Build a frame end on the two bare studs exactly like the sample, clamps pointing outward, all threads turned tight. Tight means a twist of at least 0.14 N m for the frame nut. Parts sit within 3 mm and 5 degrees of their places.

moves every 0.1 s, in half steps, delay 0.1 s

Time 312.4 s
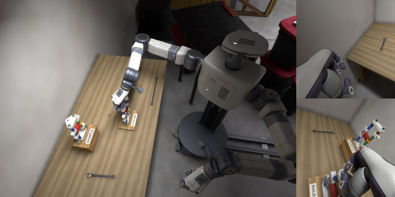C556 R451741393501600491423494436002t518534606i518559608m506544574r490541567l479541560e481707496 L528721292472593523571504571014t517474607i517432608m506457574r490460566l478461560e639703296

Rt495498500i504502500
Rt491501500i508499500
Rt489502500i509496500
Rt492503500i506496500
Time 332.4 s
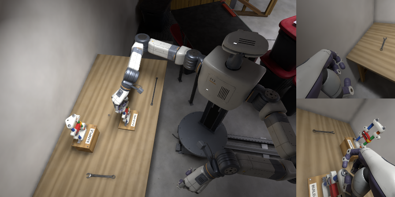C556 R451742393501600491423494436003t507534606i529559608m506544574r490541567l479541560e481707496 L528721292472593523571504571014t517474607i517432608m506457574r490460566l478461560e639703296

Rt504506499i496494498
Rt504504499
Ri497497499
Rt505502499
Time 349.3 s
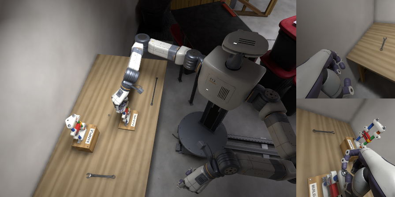C556 R451742393501600491423494436000t509537606i527555608m506544573r490541566l479539559e481707496 L528721293472593523571504571014t517474607i517432608m506457574r490460566l478461560e639703296

Rt504502499l500500501
Rt505502498i497498498m500501501
Rt505502498i496498498
Rt506502498
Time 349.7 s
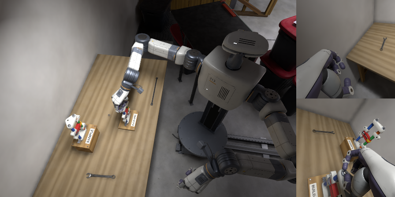C556 R451742393501600490423494436000t512536606i524557608m506545574r491541567l479539559e481707496 L528721292472593523571504571014t517474607i517432608m506457574r490460566l478461560e639703296

Rt506502498i496498498
Ri497497499
Rt504503499
Rt502499500i498501500
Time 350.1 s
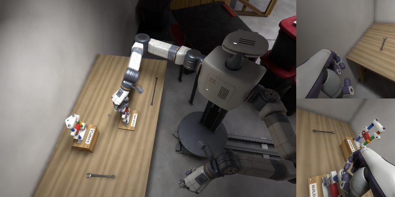C556 R451742393501600490423494436002t516535606i520558608m506545574r490541567l479539560e481707496 L528721292472593523571504571014t517474607i517432608m506457574r490460566l478461560e639703296

Rt502498500i499504500
Rt501497500i499505500
Rt499497500i502504500
Rt494499500i506501500
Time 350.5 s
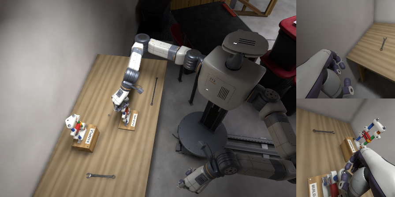C556 R451742393501600491423495436006t519533606i518562609m506545574r490541567l479539560e481707496 L528721292472593523571504571014t517474607i517432608m506457574r490460566l478461560e639703296

Rt490501500i509498500
Rt489502500i509496500
Rt494503500i505495499
Rt499504500i500495499
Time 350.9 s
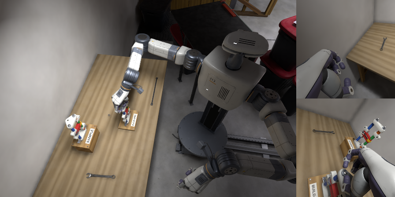C556 R451742393501600491423494436004t508533606i528560609m506545574r490541567l479539560e481707496 L528721292472593523571504571014t517474607i517432608m506457574r490460566l478461560e639703296

Rt503506500i496494499
Rt504506499i496494499
Rt504504499i497497499
Rt505503499
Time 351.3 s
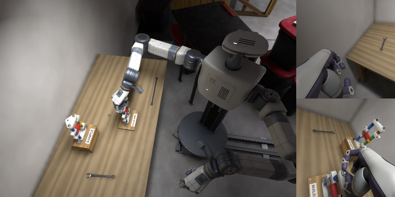C556 R451742393501600490423494436000t508537607i526556609m506545574r490541567l479539560e481707496 L528721293472593523571504571014t517474607i517432608m506457574r490460566l478461560e639703296

Rt505502498i497498498
Rt506502498i497498498
Rt506502498i496498498
Rt506503498i496497498
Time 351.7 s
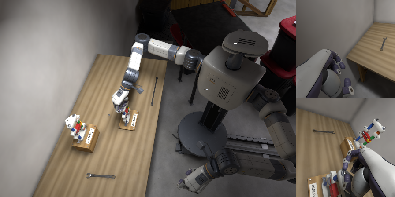C556 R451742393501600491423494436001t512535607i523557609m506545574r490541567l479539560e481707496 L528721293472593523571504571014t517474607i517432608m506457574r490460566l478461560e639703296

Rt506503498i496497498
Rt505503498
hold
Rt502499500i500502500
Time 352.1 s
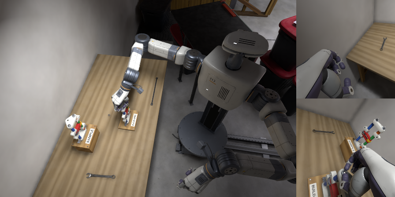C556 R451742393501600491423494436002t518535606i518558608m506545574r490541567l479539560e481707496 L528721292472593523571504571014t517474607i517432608m506457574r490460566l478461560e639703296

Rt501497500i499505500
Rt500497500i500505500
Rt496498500i504503500
Rt491500500i508499500
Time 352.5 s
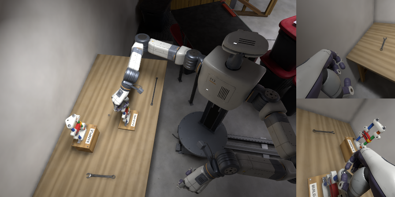C556 R451742393501600491423494436006t519532606i518562608m506545574r490541567l479539560e481707496 L528721292472593523571504571014t517474607i517432608m506457574r490460566l478461560e639703296

Rt489502500i510497500
Ri507496500
Rt497504500i502495500
Rt502505500i498494499
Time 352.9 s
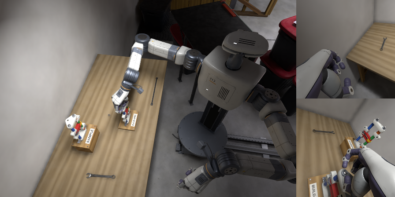C556 R451742393501600491423494436004t508534606i529560608m506545574r490541567l479539560e481707496 L528721292472593523571504571014t517474607i517432608m506457574r490460566l478461560e639703296

Rt504506499i496493498
Rt504504499
Rt504503499i497498499
Rt505502499
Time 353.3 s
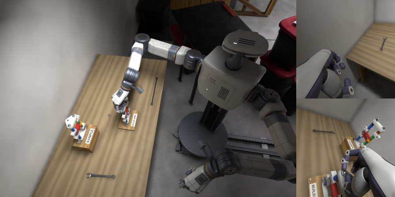C556 R451742393501600490423494436000t509537607i527555608m506545574r490541567l479539560e481707496 L528721293472593523571504571014t517474607i517432608m506457574r490460566l478461560e639703296

Rt505502498i496498498
Rt506502498i496498498
Rt506503498i496498498
Rt506503498i496498498
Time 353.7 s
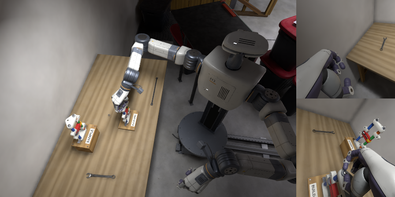C556 R451742393501600490423494436001t513535607i522557609m506545574r490541567l479539560e481707496 L528721292472593523571504571014t517474607i517432608m506457574r490460566l478461560e639703296

Rt505503498
Rt504503498
R500502500t502499500i499501500
Rt502498500i499504500
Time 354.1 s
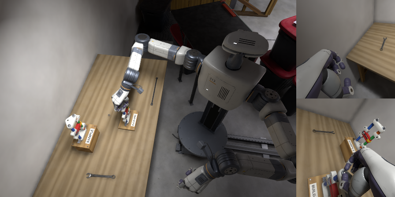C556 R451742393501600491423494436002t518535606i519558608m506545574r490541567l479539560e481707496 L528721292472593523571504571014t517474607i517432608m506457574r490460566l478461560e639703296

Rt501497500i499505500
Rt497497500i502504500
Rt492499500i506501500
Rt489501500i510497500
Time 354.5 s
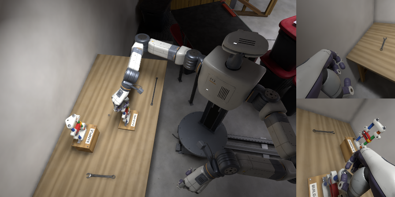C556 R451742393501600491423494436007t519532606i518563608m506545574r490541567l479539560e481707496 L528721292472593523571504571014t517474607i517432608m506457574r490460566l478461560e639703296

Rt490502500i509496500
Rt495503500i504495500
Rt501505500i499495499
Rt504506499i496494498
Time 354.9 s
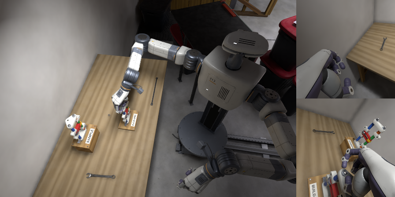C556 R451742393501600491423494436003t507534606i529558608m506545574r490541567l479539560e481707496 L528721292472593523571504571014t517474607i517432608m506457574r490460566l478461560e639703296

Rt505505499
hold
Rt504503499i497497499
Rt504502499
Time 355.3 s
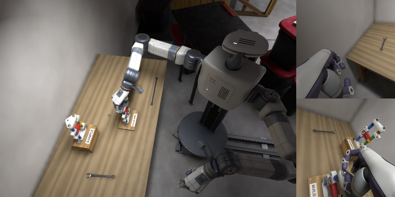C556 R451742393501600490423494436000t510536607i526556608m506545574r490541567l479539560e481707496 L528721293472593523571504571014t517474607i517432608m506457574r490460566l478461560e639703296

Rt505502498i496498498
Rt506502498i496498498
Rt506503498i496498498
Rt505503498i496497498
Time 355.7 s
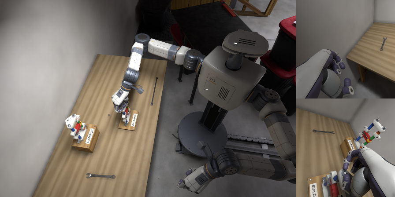C556 R451742393501600490423494436002t513535607i523558609m506545574r490541567l479539560e481707496 L528721292472593523571504571014t517474607i517432608m506457574r490460566l478461560e639703296

Rt504504498
Rt502499500i498500500
Rt501498500i499503500
Rt501497500i499505500
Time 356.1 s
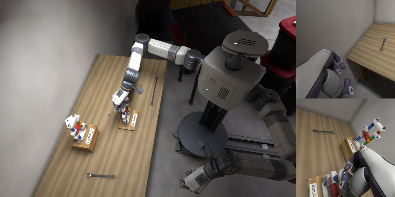C556 R451742393501600491423494436002t518534606i518558608m506545574r490541567l479539560e481707496 L528721292472593523571504571014t517474607i517432608m506457574r490460566l478461560e639703296

Rt499497500i501505500
Rt495499500i505502500
Rt491501500i509498500
Rt489502500i510496500
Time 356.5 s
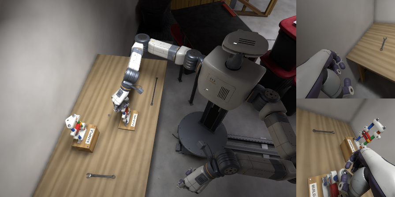C556 R451742393501600491423494436007t516532606i521563609m506545574r490541567l479539560e481707496 L528721292472593523571504571014t517474607i517432608m506457574r490460566l478461560e639703296

Rt493503500i506495500
Rt498504499i501495499
Rt503506499i497494498
Rt504506499i496494498
